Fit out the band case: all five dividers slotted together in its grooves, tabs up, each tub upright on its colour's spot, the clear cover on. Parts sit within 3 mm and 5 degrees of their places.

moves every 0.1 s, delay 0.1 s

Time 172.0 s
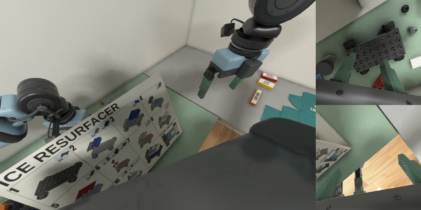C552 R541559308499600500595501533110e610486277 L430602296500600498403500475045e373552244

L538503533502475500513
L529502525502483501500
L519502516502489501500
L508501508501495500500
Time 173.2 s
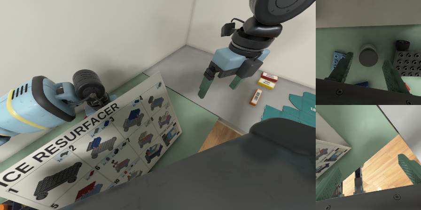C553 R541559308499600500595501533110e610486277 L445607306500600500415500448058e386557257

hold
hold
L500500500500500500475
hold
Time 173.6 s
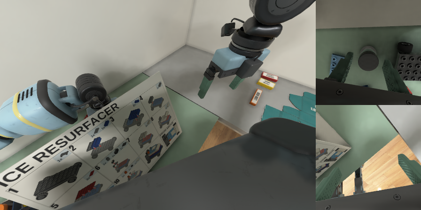C553 R541559308499600500595501533110e610486277 L445609306500600500415500448051e386557256

hold
hold
L500499500
L500494500500500500495
L500487500
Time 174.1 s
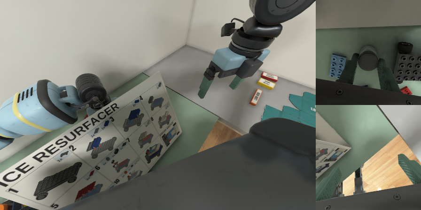C553 R541559308499600500595501533110e610486277 L445608306500600500415500448037e386557257

L500477500
L498469502
L492469509
L485474516
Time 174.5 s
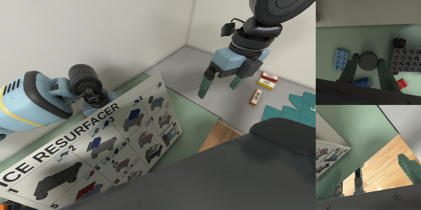C552 R541559308499600500595501533110e610486277 L444596308500600500415500448037e385551258

L485484516
L489495511
L494499506
hold
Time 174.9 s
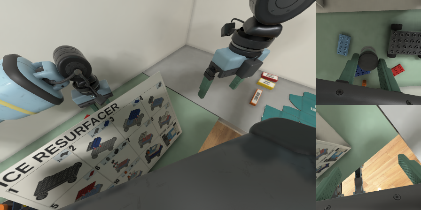C553 R541559308499600500595501533110e610486277 L439592313500600500415500448037e385548258

hold
hold
B499501502
B496506506
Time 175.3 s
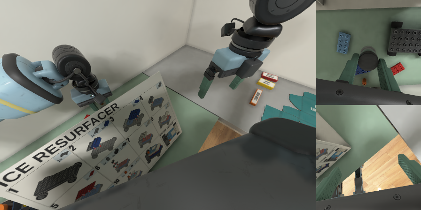C553 R541559308499600500595501533110e610486277 L439592313500600500415500448037e385548258

B491513513
B486519520
B483524525
B480529530
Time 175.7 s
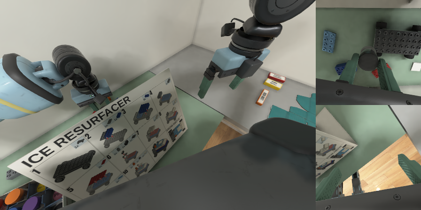C553 R541559308499600500595501533110e610486277 L439592313500600500415500448037e385548258

B478531533
B476532534
B476533534
B477532533
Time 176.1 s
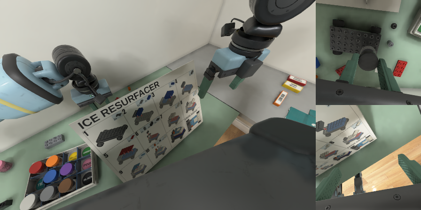C552 R541559308499600500595501533110e612486278 L439592313500600500415500448037e387548261

B480529531
B482525527
B486520522
B489515516
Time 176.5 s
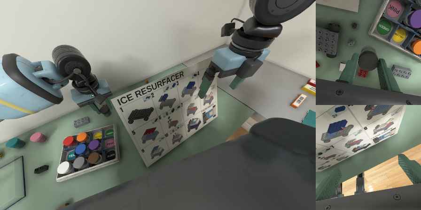C552 R541559308499600500595500533110e611486277 L439592313500600500415500448037e386548260

B494508509
hold
hold
hold
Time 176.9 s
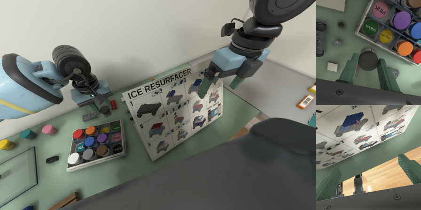C553 R541559308499600500595501533110e610486277 L439592313500600500415500448037e385548258

hold
hold
L499500493500499500500
L500500484500496500500
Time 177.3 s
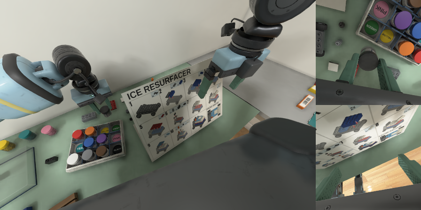C553 R541559308499600500595501533110e610486277 L439592310500600500415500447037e384548257

L501500471500490500500
L503501460500485500500
L509502456500480499500
L516503455500477499500
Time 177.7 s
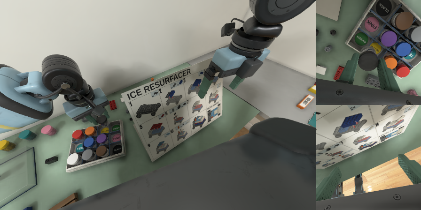C552 R541559308499600500595501533110e610486277 L441592296500600501428501431037e379551251

L523503459500478500500
L526504465499481500500e505504505
L522503475499487499500
L515502485500493499500
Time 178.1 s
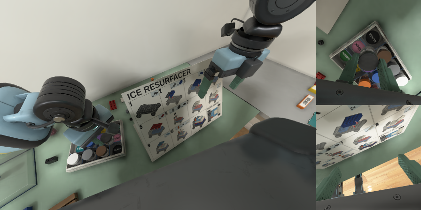C553 R541559308499600500595501533110e610486277 L450594281500600500450500413037e379553252

L507501493
hold
hold
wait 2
L501500501
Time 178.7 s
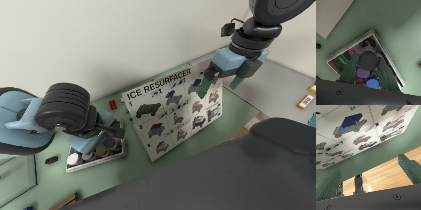C553 R541559308499600500595501533110e610486277 L452594279501600500452501412037e380553252

hold
hold
hold
L500506498
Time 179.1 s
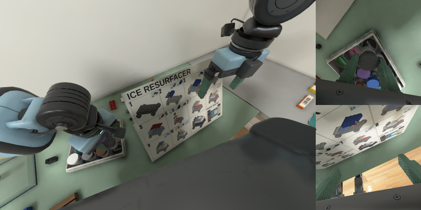C553 R541559308499600500595501533110e610486277 L453594279501600500452501412037e380553252

L500513497
L500523498
L500529499
L500526499
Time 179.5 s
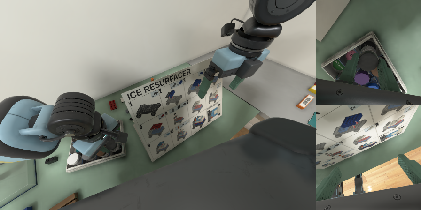C553 R541559308499600500595501533110e610486277 L452603278501600500452500412037e380559251

L500517500
L500508500
L500502500500500501510
L500500500499500501508
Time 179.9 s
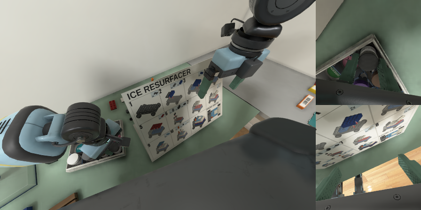C553 R541559308499600500595501533110e610486277 L452608278500600500452500412040e380561250

L500500500
hold
L500499500
L500493500
L497487501500499500500
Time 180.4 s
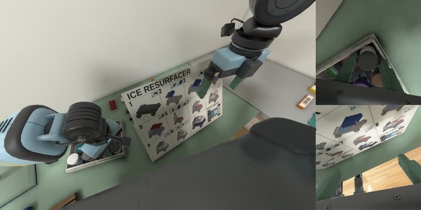C553 R541559308499600500595501533110e610486277 L452608278500600499452499412045e381561250

L483485504501497500500
L466487508500495500513
L455492510500493500500e474487471
L450497511500492500500
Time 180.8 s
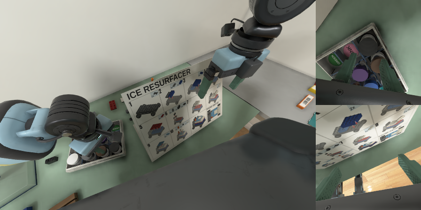C553 R541559308499600500595501533110e610486277 L442602281500600500457500410057e373556242

L449500512500490500500
L450501511500489500500
L450500511500489500500
L449500512500489501500
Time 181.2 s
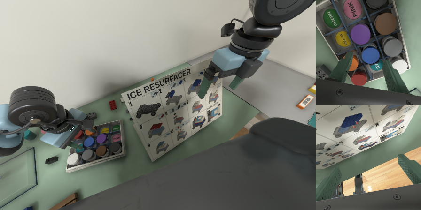C553 R541559308499600500595501533110e610486277 L420601286500600500471500404058e365553229

L449500512500489501500
L449500511500489500487
L449501511500489500500
L450501512500490501500e496494491
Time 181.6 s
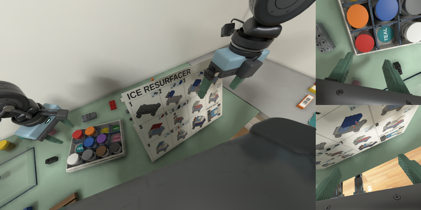C553 R541559308499600500595501533110e610486277 L397601291501600500488500401050e362552221

L451502512500491501500e497494494
L454503511500492501513
L465503507500495501500
L478502505501497500500
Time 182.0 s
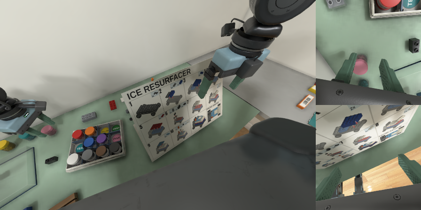C553 R541559308499600500595501533110e610486277 L375602296500600499501499400058e361550220

L489501503
hold
L500500500500500501500
hold
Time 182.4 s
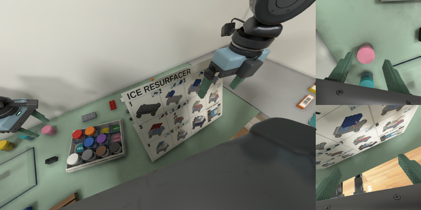C553 R541559308499600500595501533110e610486277 L372603297500600500503500400058e361550220

L501500500
hold
hold
hold
L499505502
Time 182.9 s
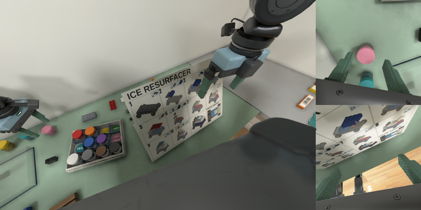C553 R541559308499600500595501533110e610486277 L373603297500600500503500400058e361550220

L498511504
L498514503
L499513501
L500508500
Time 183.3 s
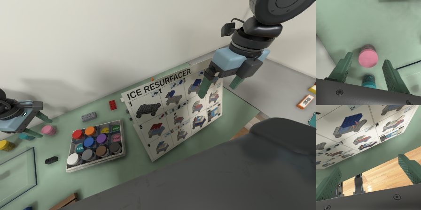C553 R541559308499600500595501533110e610486277 L372608298500600500503500400058e362552221

hold
hold
L500500500500500500475
hold
hold
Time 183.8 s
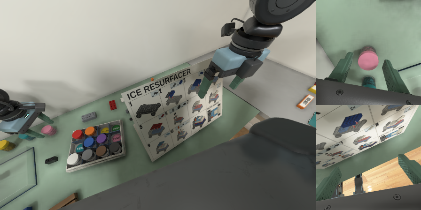C553 R541559308499600500595501533110e610486277 L372609298500600500503500400037e362552221

hold
L500498500
L500492500500500500495
L500483500
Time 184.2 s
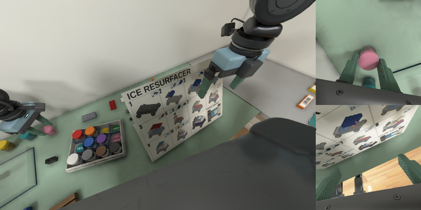C553 R541559308499600500595501533110e610486277 L372608298500600500503500400037e361552221

L504471500500501500500
L510463499500502500500
L527469498500505500500
L544482496499507500500e502493508
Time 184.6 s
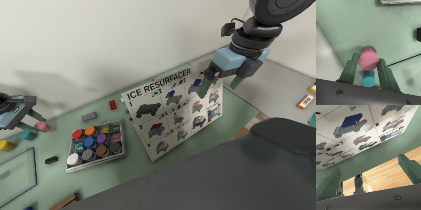C553 R541559308499600500595501533110e610486277 L375595298500600501500501400037e361548222

L553493495499509500500
L554498495500511499500
L555501495500512499500
L553500495500512499500
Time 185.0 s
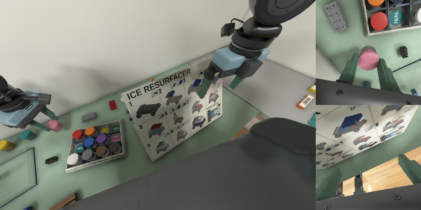C553 R541559308499600500595501533110e610486277 L402592295500600500483500401037e364548228

L554500495500512499500
L554500495500512500500
L554501495500512500500e517502529
L554502495500511499500e520501531
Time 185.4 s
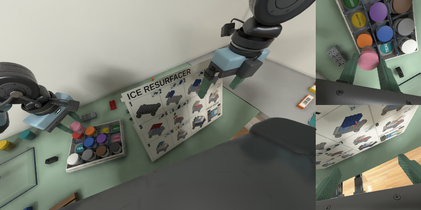C553 R541559308499600500595501533110e610486277 L422592293500600500467500406037e370550240

L553503495500510499500e523503531
L549505495500508500500e525506530
L537505497500506500500e519504522
L524504497
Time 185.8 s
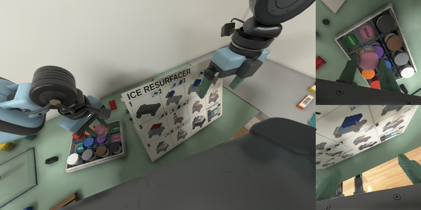C553 R541559308499600500595501533110e609486277 L446594291499600500453500411037e380552252

L511501499500501499500
hold
hold
L500500500
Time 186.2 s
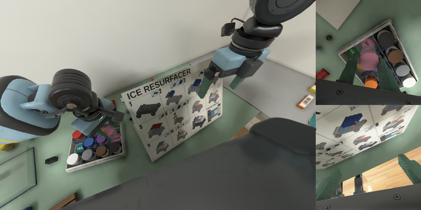C553 R541559308499600500595501533110e610486277 L449594290500600500453500412037e381552254

L500501500
L500506500
L500512501
L500522501
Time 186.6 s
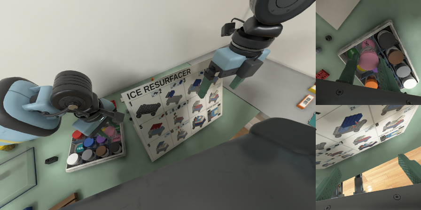C553 R541559308499600500595501533110e610486277 L449597290500600500453500412037e381553253

L500528500
L500524499500501500500
L500516500
L500508500
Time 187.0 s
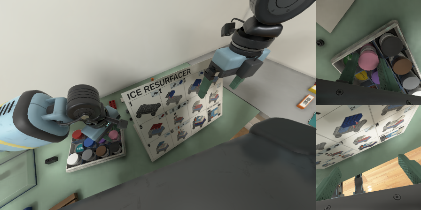C553 R541559308499600500595501533110e610486277 L449607290500600500452500412037e382559252

L500502500500500500510
L500500500500500500508
L500500500
hold
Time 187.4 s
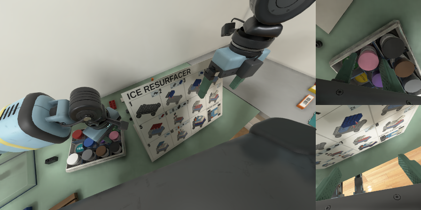C553 R541559308499600500595501533110e610486277 L449608290500600500452500412045e382559252

L500499500
L499492500
L496485500500502500500
L482485500499512500500
L467489500499524500513
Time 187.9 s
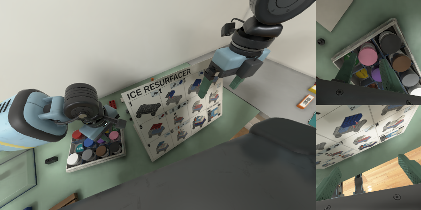C553 R541559308499600500595501533110e609486277 L443602290500600499441500419045e379556250

L461494500499531499500
L462497500499533499500
L465499500498534500500
L468500500498534500500
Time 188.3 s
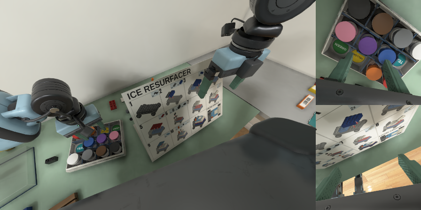C553 R541559308499600500595501533110e610486277 L427601291501600498409500458058e371553240

L469500500498534500500
L470500500499533500500e490492484
L471500500499533500500e491492485
L471500500498534500500e492494486
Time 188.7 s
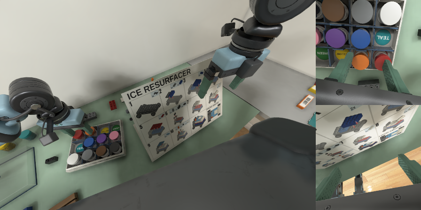C552 R541559308499600500595501533110e610486277 L414601291500600496400500507058e366550233

L472500500498534500500
L472500500498534500500
L472500500498534501500
L472500500499533501500
